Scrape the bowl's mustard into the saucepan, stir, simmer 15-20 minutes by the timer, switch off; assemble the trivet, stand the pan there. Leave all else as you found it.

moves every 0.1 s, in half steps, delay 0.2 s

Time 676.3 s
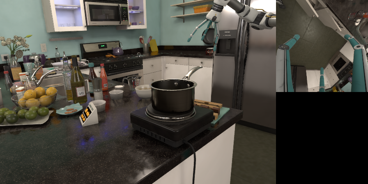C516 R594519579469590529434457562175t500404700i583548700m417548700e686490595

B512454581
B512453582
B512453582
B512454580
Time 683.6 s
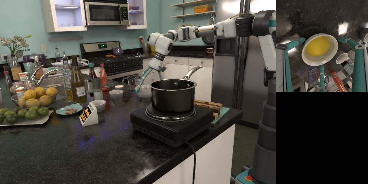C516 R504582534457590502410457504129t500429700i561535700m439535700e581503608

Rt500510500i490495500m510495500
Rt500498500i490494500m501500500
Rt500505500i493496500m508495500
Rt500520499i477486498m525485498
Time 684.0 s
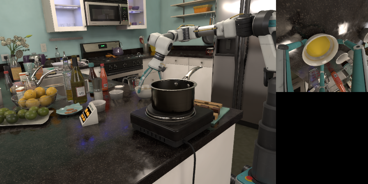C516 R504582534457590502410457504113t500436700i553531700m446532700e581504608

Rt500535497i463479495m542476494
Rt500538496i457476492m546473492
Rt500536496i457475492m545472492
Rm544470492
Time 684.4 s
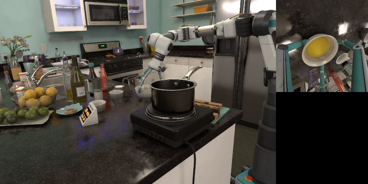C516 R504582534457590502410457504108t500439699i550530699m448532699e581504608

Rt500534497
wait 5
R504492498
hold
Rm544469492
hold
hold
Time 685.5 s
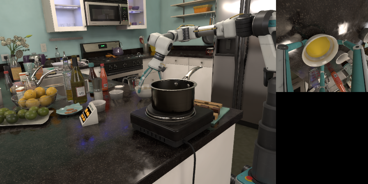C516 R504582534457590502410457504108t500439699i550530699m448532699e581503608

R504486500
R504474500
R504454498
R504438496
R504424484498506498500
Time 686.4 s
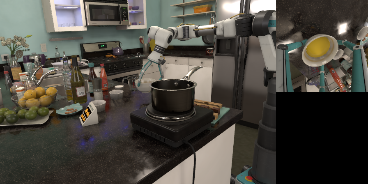C516 R504569532459591502409459509108t500439699i550530699m447531699e579501605

R513424405488542477500e439484408
R513426405488542479500e443480404
R515428409488542479500e449478405
R515428409490542479500e455476405
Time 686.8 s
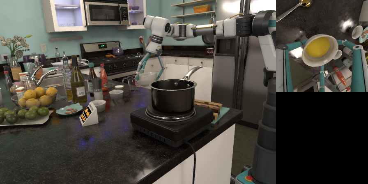C516 R506558518471596504409471530108t500439699i550530700m447531699e569499591

R515428407488542477500
R513426405488542477500t500539495i454472490m549472490
R516426403488544477500
R515426405488544477500e475462405
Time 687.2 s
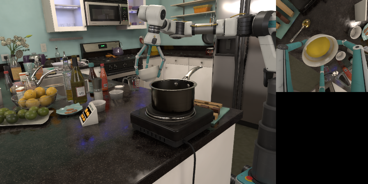C516 R509547503484599503416485552108t500439699i550530700m447531699e561495574

R516428403486544479500
R518436403486540481500
R522446400484536482500e493460427
R529462390481532484500
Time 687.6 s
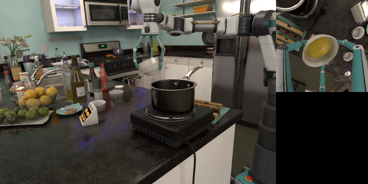C516 R512536487498600498431500572107t500440699i550530699m448533699e558489559

R534472379477532486500
R541480369475530487500
R544486364473528487500
R545490366475526487500
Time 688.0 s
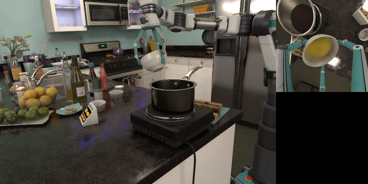C516 R516530468506599488446514583107t500440699i550530699m448533699e557486548

R545490370475526489500
R545490370475526489500
R545490368473528489500
R545490370471526489500
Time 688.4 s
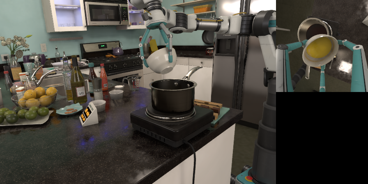C516 R523529446510596473461528587107t500440699i550531699m448533699e557489538

R542492380471526487500
R533492413467520487500
R523492450463514488500
R509494491459508490500
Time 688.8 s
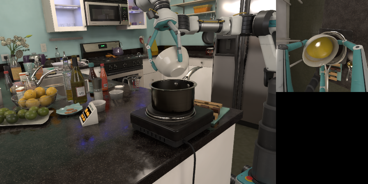C516 R530528424511590458476544587107t500441699i550531699m448533699e557493531

R500494516459504490500
R498496524465502492500
R500496520473500493500
R503496512
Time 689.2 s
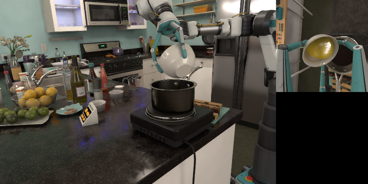C516 R531527420513578439483563576107t500441699i550531699m448533699e557503542

hold
hold
R504496498498500500500
R504496498
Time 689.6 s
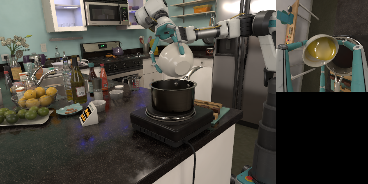C516 R531526422515572432485570570107t500441698i550531699m448534699e557507546

hold
hold
hold
hold
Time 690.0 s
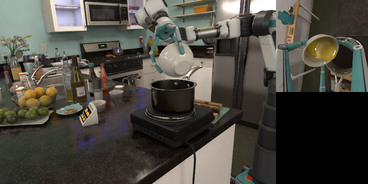C516 R531526422515571431485570570107t500441698i550531699m448534699e557507546

R504498500
hold
R504498500
hold
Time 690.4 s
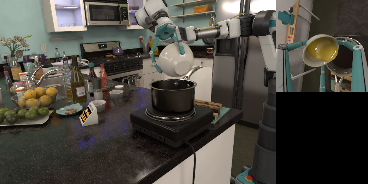C516 R531526422515571431485570570107t500441698i550531699m448534699e557507546

hold
hold
hold
hold
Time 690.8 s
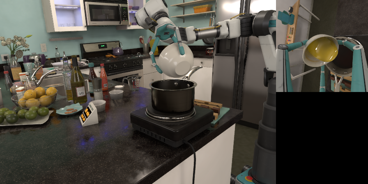C516 R531527422515571431485570570107t500441698i550531699m448534699e557507546

hold
hold
hold
hold
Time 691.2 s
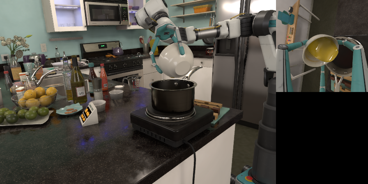C516 R531527422515571431485570570107t500441698i550531699m448534699e557507546

R504496504492500499500
R501498510482500496500
R500500516472500495500
R500500520467500493500
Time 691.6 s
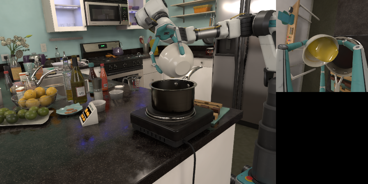C516 R531527422515570430485572568107t500441698i550531699m448534699e557509548

R500500520465500492500
R500500518465500492500
R500502516465500492500
R500502518465500492500
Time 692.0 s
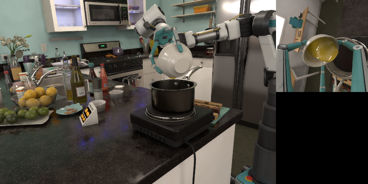C516 R530526424518556419488583554107t500441698i550531699m448534699e560519556

R500502516467500493500
R501502514473500493500
R502498504492500499500
R505494490516500504500
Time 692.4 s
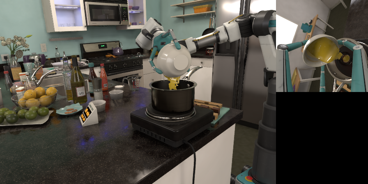C516 R530526426520539410492592538107t500441698i550531699m448534699e564530561

R508488481533500507500
R511488475541500510500
R508488477545500511500
R508490479541500510500
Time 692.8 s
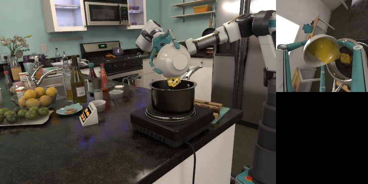C516 R530526425519545413491589544107t500441698i550531699m448534699e561523558

R505494492518500504500
R501498506490500499500
R498504522467500493500
R497502528457500492500
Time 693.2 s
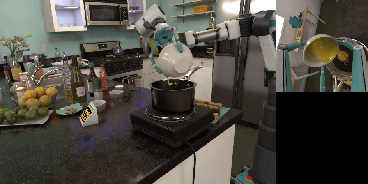C516 R531526423517561423487579559107t500441698i550531699m448534699e559515553

R497502526455500490500
R500502520461500492500
R503498506484500496500
R505494492510500503500
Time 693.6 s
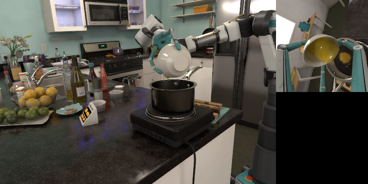C516 R530526426520541411491591540107t500441698i550531699m448534699e563528561

R508488481531500507500
R509490475543500510500
R509488475545502511500
R508490479539502510500
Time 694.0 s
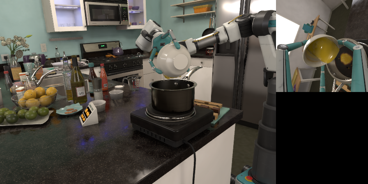C516 R530526425520545413490589544107t500441698i550531699m448534699e561523557

R505494494514502503500
R501498510486500497500
R498504524465500492500
R497502528455500490500e529582555
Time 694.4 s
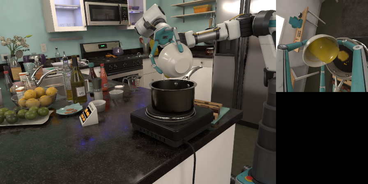C516 R531526423517560422487580559107t500441698i550531699m448534699e559516553

R497502526457500492500
R500500518465500492500
R502498504488500499500
R505494488516500504500
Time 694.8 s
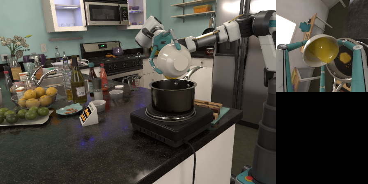C516 R530526426520540411491592539107t500441698i550531699m448534699e563528562

R508488477535500508500
R511488473545500511500
R508488477543502510500
R506490484535502508500
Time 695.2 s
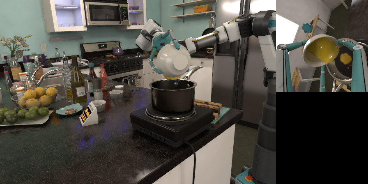C516 R530526425519547414490588546107t500441698i550531699m448534699e560521557

R502494496510502503500
R501498510484500496500
R500504522465500492500
R497504528455500490500
